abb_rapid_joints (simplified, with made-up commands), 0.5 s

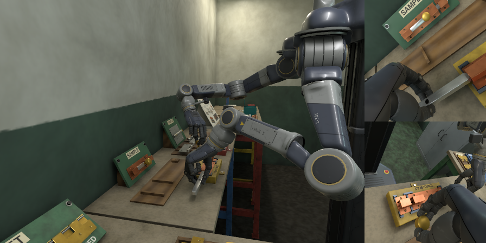R joints 32 70 -84 68 106 -90 -95, 459 -104 924, 0 0 -100, -64 77 0, 17, tips 16 30 124, 24 61 126, 5 63 125, -10 43 56, -22 42 51. L joints 84 33 -115 118 7 -72 42, 405 166 862, -1 -1 -100, -100 2 1, 9, tips 15 -33 124, 23 -57 125, 7 -57 125, -10 -43 56, -22 -42 51. Torso joints 623. Base. Camera 258 921 1192, 26 -95 -17, -97 -26 -1
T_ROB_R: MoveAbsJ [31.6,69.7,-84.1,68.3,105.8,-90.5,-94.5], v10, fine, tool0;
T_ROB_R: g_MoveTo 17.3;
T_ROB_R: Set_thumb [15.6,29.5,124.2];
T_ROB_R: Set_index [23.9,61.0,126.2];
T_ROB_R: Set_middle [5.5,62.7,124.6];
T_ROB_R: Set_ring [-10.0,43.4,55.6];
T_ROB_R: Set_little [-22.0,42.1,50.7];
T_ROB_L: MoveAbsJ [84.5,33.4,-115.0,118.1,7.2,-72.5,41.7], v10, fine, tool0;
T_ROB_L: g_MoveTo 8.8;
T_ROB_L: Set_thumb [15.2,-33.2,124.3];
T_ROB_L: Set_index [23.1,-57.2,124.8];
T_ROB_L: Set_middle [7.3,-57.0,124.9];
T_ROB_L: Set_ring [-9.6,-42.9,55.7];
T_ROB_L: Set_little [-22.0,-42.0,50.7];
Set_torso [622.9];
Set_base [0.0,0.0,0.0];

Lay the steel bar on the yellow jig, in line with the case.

T_ROB_R: MoveAbsJ [31.6,69.7,-84.1,68.4,105.8,-90.5,-94.5], v10, fine, tool0;
T_ROB_R: g_MoveTo 2.5;
T_ROB_R: Set_thumb [18.4,50.2,117.4];
T_ROB_R: Set_index [21.5,48.7,121.8];
T_ROB_R: Set_middle [5.5,54.6,121.3];
T_ROB_R: Set_ring [-10.4,42.8,55.8];
T_ROB_R: Set_little [-21.5,41.6,51.1];
T_ROB_L: MoveAbsJ [74.5,25.7,-111.1,116.4,-0.1,-78.2,44.0], v100, fine, tool0;
T_ROB_L: g_MoveTo 0.0;
T_ROB_L: Set_thumb [16.9,-52.8,117.4];
T_ROB_L: Set_index [21.7,-48.4,121.2];
T_ROB_L: Set_middle [5.7,-48.0,120.6];
T_ROB_L: Set_ring [-9.8,-42.3,55.9];
T_ROB_L: Set_little [-21.7,-42.0,50.6];
